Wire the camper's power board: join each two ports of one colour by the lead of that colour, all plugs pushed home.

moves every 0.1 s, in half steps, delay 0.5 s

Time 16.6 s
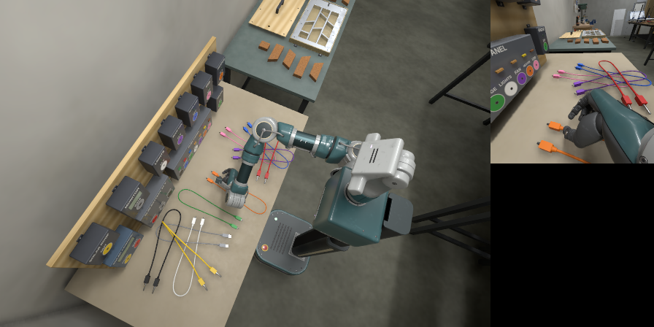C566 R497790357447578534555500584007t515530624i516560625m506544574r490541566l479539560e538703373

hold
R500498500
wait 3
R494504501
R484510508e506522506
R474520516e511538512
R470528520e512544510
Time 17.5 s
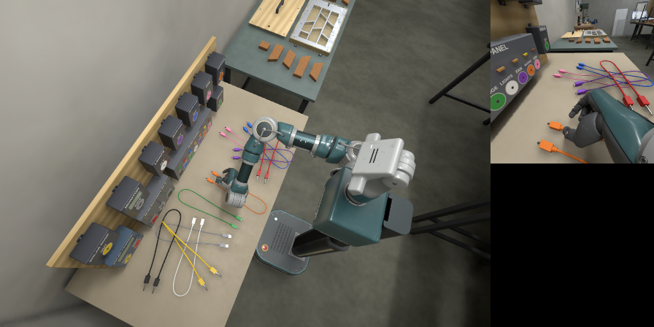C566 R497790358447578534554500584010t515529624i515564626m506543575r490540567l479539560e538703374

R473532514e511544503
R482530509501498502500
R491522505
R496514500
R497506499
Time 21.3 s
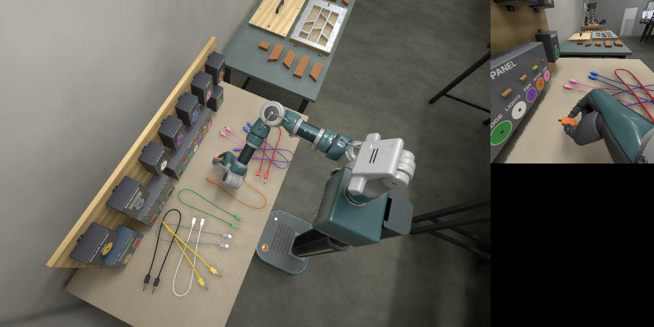C566 R492785380444578530548501588001t515535624i516557625m506545562r490543556l478541551e546702389

R467508522
R479504507
R492502502
hold
hold
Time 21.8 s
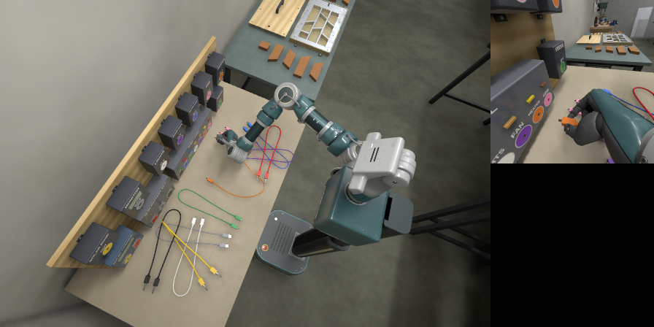C566 R491781404443578526541500591001t515535624i516557625m506545562r490543556l478541551e559693405

R503498496
R500498496
R488498499501504502500
R475500504501508502500
R472500506501508502500
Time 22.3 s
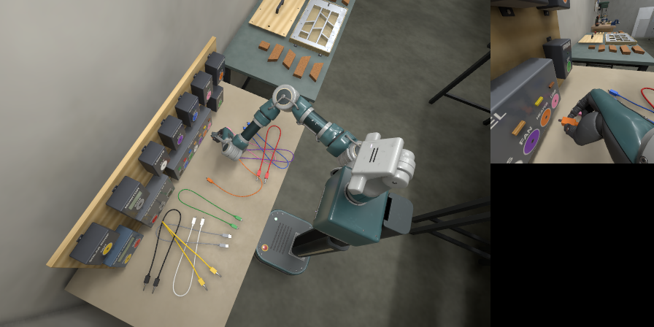C566 R487782406443578525541500591001t515535624i516557625m506545562r490543556l478541551e558695404

R474498507500506500500
R482496505
R490496503
R494498501
R493500499
R495498498
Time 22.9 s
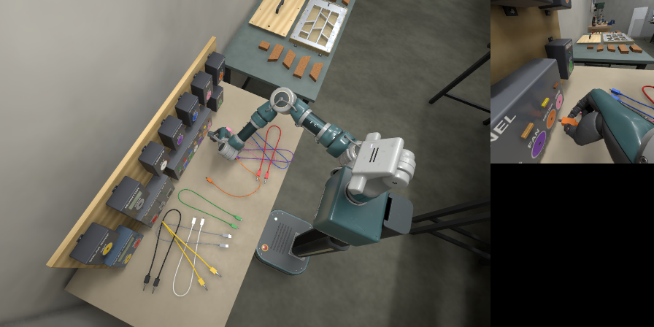C566 R482782408443577528545500589001t515535624i516557625m506545562r490543556l478541551e556697401

hold
R497498499
hold
hold
R491498496502504504500t508536481i508464479
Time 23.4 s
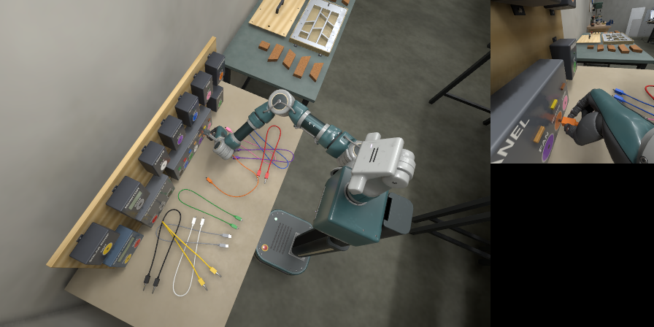C566 R479782409444578529546500589001t515535624i516557625m506545562r490543556l478541551e554698400

R486500494502506504500t508540477i508461475
R484500495502506504500i509461475
R482498496502506504500t508540477i509460474
R483498498t508539478
Rt508537479i510458473
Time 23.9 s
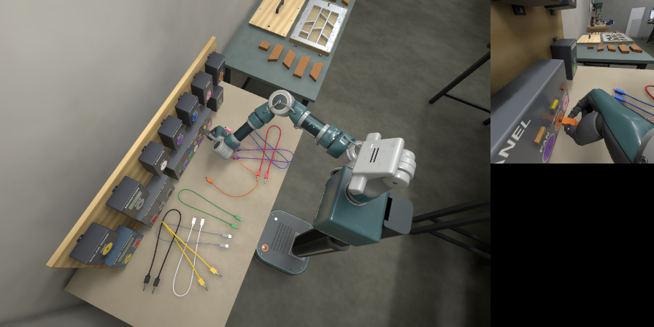C566 R479782409444578529546500589001t515535624i516557625m506545562r490543556l478541551e554698400

Rt508535480i511456472
hold
hold
R484496499
R477496499
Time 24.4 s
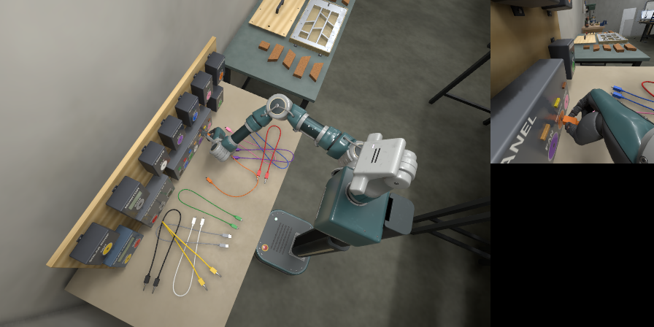C566 R477782408445576533551500586000t515539622i515561626m506545562r490543556l478541551e552700396

R471496497t506536479i510456473
R471498497
R474498498
Rt509529482i511450472
Rt508527483i511449471
hold
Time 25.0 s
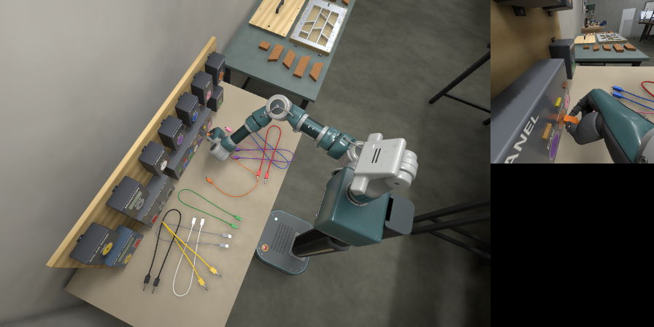C566 R476782408445576533552500586000t514540622i515562626m506545562r490543556l478541551e551700396

hold
R497498499t505517491i506465487
R506498499t501503499i501494499
R506498499t500499500i500501500
R503496496i499502500
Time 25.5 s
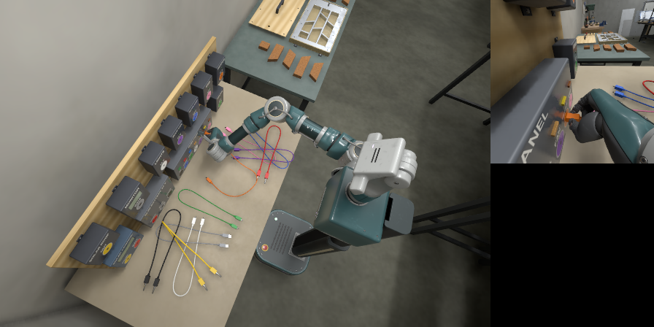C566 R474782408445576534552500585000t512548619i514569626m506545562r490543556l478541551e550701394

R508488494t500499500i500502500
R514474488500500500500t500498500i500501500
R524460469500504500500t500489502i500502499m500499503r500498502l500499501
R529458444500510500500t502486503i501499498m500498507r500499504l500499503
R525482414500518500500t502487503i500497499m500499508r500498507l501497504
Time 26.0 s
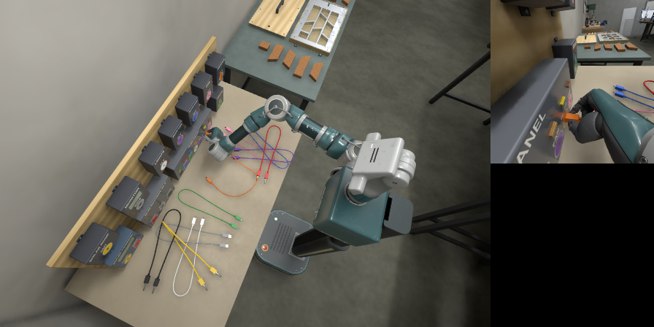C566 R475782408444576533551500586000t512546620i515569627m506545562r490543556l478541551e550700395

R517508391499522498500t502492503i500495500m500499507l501499505e454518438
R514522382499520498500t501495502i500495500m500500502r500500504e450532427
R514520382500518500500t501497501m500500502r500500502l500500503
R518522384499514498500m500500502r500500502
R519526386499508498500l500500502
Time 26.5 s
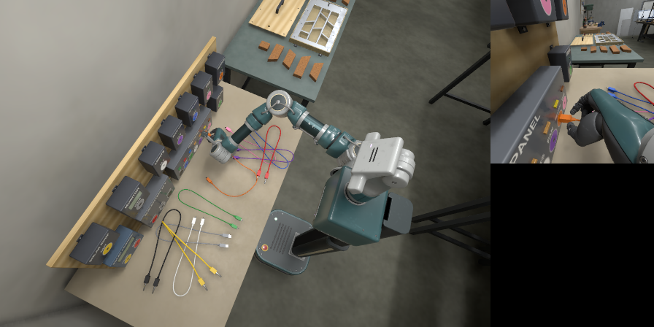C566 R479775402445576535554501584006t512537621i515573626m506544565r490542558l478541552e551695397

R518534393499506498500m500500502r500500501
R517538403m500501502r500499501e488564439
R513536421500502500500e500576453
R511532440500502500500e507572462
R507522462e507548474
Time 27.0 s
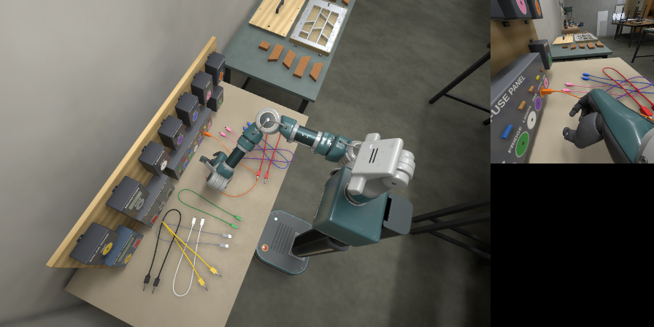C566 R484779372452577543567500574012t514528624i515567625m506543572r490541564l478539558e540702379

R505514479e506528486
R503506489
hold
R502500499500500500500
hold
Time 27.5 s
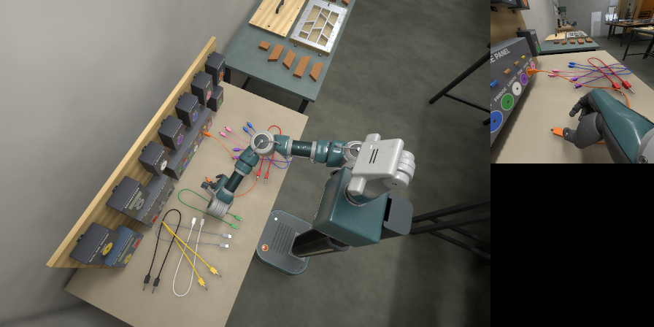C566 R487788350455577544570500571013t514527624i515567625m507543574r490540566l478539559e538719364

R500500500
R494502506
R488508511e504512500
R481520519e507524496
R475530525e511532492
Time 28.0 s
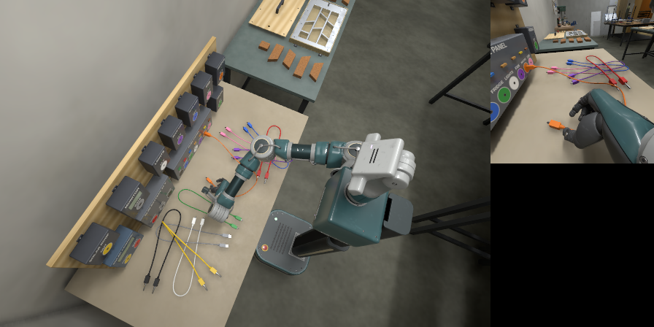C566 R488790346455577544570500571013t514527624i515567625m507544574r490540566l478539559e539722362

R477532521e512534489
R487532514e511532487
R493524508e511526490
R497512504500500500500e507518492
R500506500
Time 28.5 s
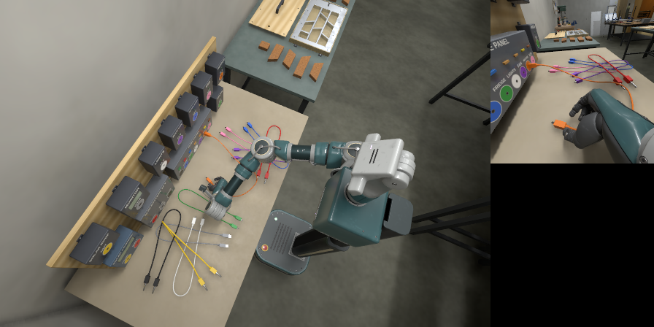C566 R485793348455578544570500571013t514527624i515567625m507544574r490540566l478539559e539725362

hold
hold
R502500499t499499500
R502498499
Ri500499500
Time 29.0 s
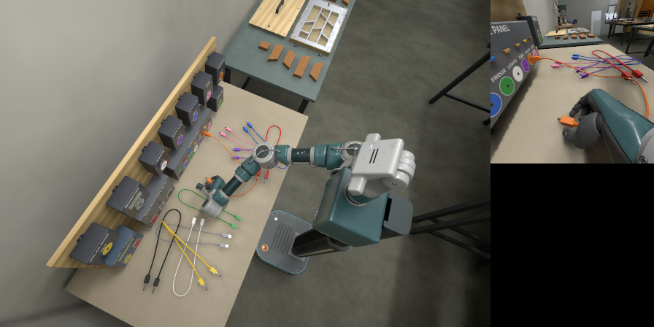C566 R481800352455578544570500571013t515528624i515567625m507544574r490540566l478539559e542732359

R502498499
hold
hold
R502496499t499504500i500495500
Rt500504500
Rt500504500i500495500
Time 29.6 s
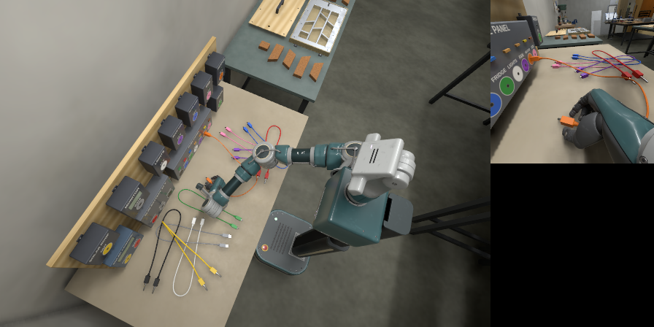C566 R481800352455578544570500571013t515527624i515567625m507544574r490540566l478539559e542732359

Rt500504500i500495500
Rt500504500i501495500
Rt500504500i501495500
Rt501505499i501494498m500500499
Rt502518493i503481492m500500497r500500498l501500498
Rt504530486i506471484r500500497
Rt504533484i506469483m500500497r500500497l501500497
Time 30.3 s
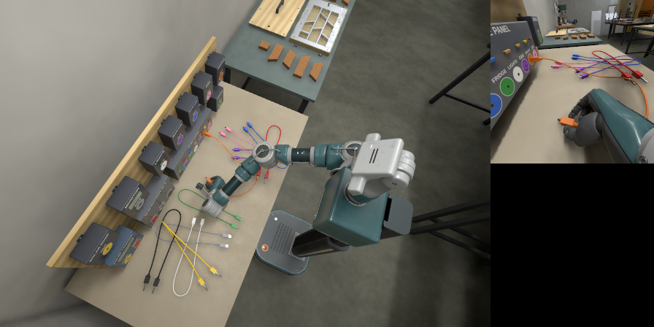C566 R481799352455578544570500571005t515532624i515560626m506544575r490540566l478539559e542732360

Rt504533484i507469483m500500497r500500497
Rm500500497r500500497l501500498
Rm500500497r500500497l500501498
R502496499m500500497r500500497l500500498
R502484499m500500497l500500498
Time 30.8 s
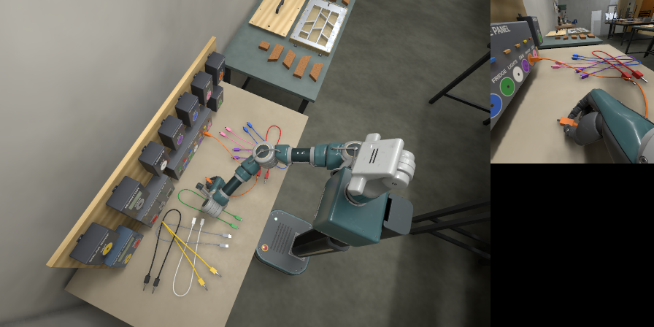C566 R481799352455578544570500571001t515534624i516557625m507544572r490540564l479539558e542732360

R502468504m500500497r500501497l500501498
R508446519500498500500
R516426539500494500500m500500497l500501498e497442572
R523418565500492500500e501406592
R531418585500492500500m500501498r499501499l500501499e508380596
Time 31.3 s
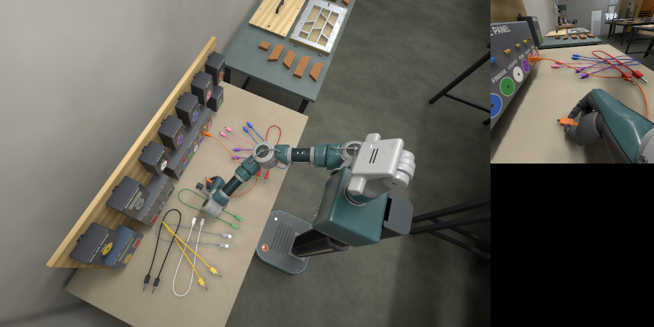C566 R481799352455578544570500571001t515535624i516557625m507544568r490540560l479540554e542732360

R535422597500492500500e523386594
R536426598500490500500e539392590
R536428598499490498500r500502499e552406586
R536426598499490498500e566420583
R536428598502490499500
